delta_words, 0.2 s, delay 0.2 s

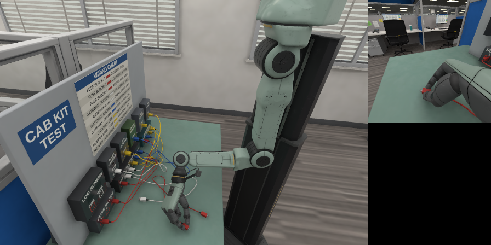R 28 785 468, 41 82 -40, -71 1 -71, 1, tips 20 40 149, 22 68 150, 8 53 79, -13 50 70. Base. Camera 816, 2 53 85, 100 -4 0

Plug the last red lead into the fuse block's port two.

R left 40 up 38 near 22 cw 13 close 1t503520493i503481493m500501496r500502497 B500500500
